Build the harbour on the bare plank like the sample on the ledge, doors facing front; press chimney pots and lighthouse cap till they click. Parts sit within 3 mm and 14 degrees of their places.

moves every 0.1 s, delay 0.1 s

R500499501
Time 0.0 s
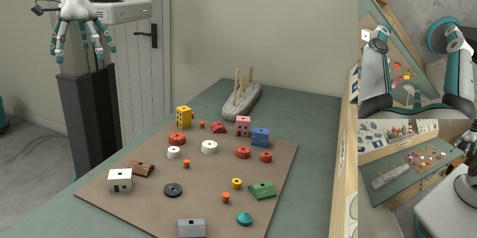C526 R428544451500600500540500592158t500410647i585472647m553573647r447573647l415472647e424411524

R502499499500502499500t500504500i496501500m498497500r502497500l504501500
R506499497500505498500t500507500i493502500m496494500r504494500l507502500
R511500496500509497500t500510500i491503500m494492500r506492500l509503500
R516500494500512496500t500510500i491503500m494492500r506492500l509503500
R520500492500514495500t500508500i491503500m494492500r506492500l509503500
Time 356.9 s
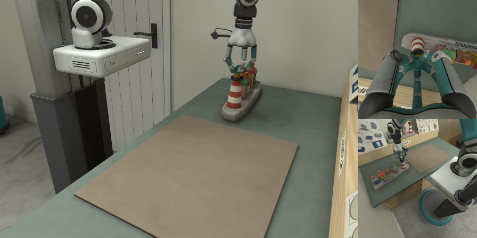C526 R554571499498600499592502539023t500480646i520493645m511517645r489515645l483493645e472450500

hold
hold
R498508500
R498503500
R498499500
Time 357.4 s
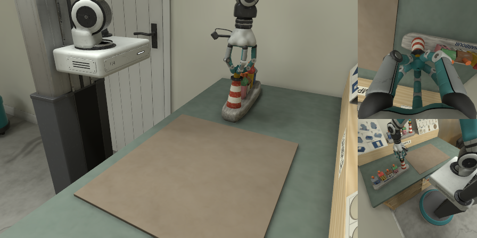C526 R554571498498600499592502539023t500480646i521494645m510517645r490515644l484492644e472450500

R498495500
R498495500
hold
R498495500
hold
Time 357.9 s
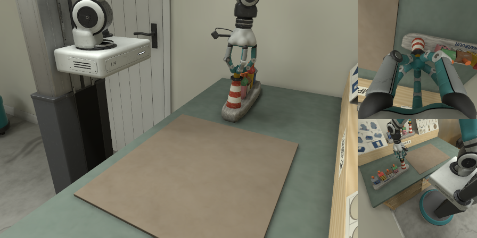C526 R554570499497600499592503539023t500480646i521494645m510517645r490515644l484492645e471449500

Rt500523486i469509479m483473479r517476480l528512479
Rt500509496i487504494m493489494r507490494l512505494
R499497500t500499500i499500500m500499500r500499500l501500500
Ri500500499m500500499r500500499l500500499
Rt500500499i500500499m500500499r500500499l500500499
Rt500500499i500500499m500500499r500500499l500501499
Rt500499499i501500499m501502499r499502499l499500499
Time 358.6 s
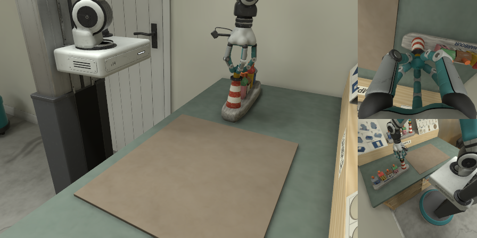C526 R554570499497600499592503539028t500477647i523493646m511519646r488516645l482491646e471449500

Rt500496499i504499499m504504500r497505500l495500499
Rt500495500i505498500m505504501r496506501l493500500
R498499499m504502501l493500501
Rt500499501i501499501r498502501l496500501
Ri499500501r499501501
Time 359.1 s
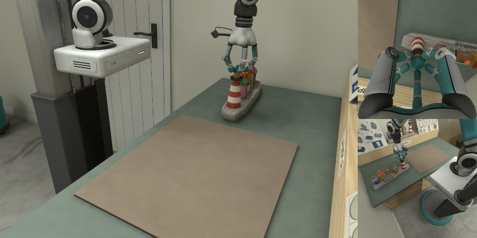C526 R554570499497600499592503539039t500472646i528491646m515523646r484522646l474491646e471449500

hold
R499498500
R499491500
R498481500
R495475501
R491472503t500499500i501500500m502501501r499501500l498500501
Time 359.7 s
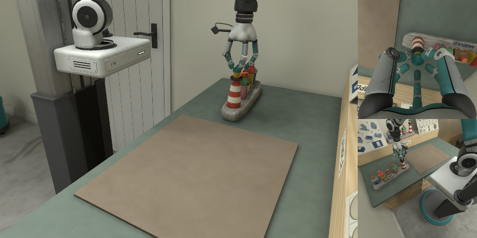C526 R554565499497600499592503539040t500472647i527491647m516523646r483523646l474491646e469448500

R482473509500500499500t500495500i504498500m504504501r497504500l495499501
R474474514t500492500i508497500m505507500r495507500l492498500
R471479515501500499500t500492500i508497500m505507500r495507500l492498500
R474485513501500499500
R481492510l497499500
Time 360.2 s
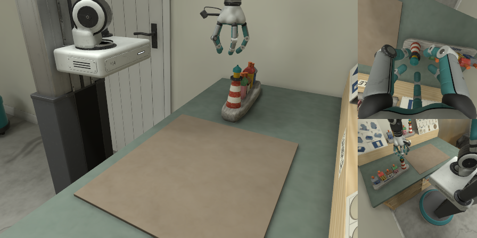C526 R543552505499600500592501539057t500464647i534489647m521529647r479529646l466489646e455441502

R487496507
R493498503
R497499500
hold
hold
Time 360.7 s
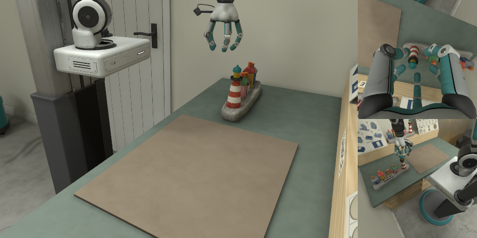C526 R538551507499600500592501539060t500463647i536488647m522531647r478531646l464488646e449439502

hold
hold
hold
hold
hold
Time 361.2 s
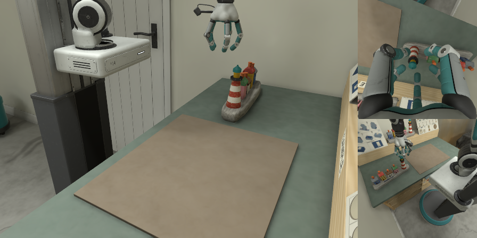C526 R539551507499600500592501539060t500463647i536488647m522531647r478531646l464488646e450439502

done
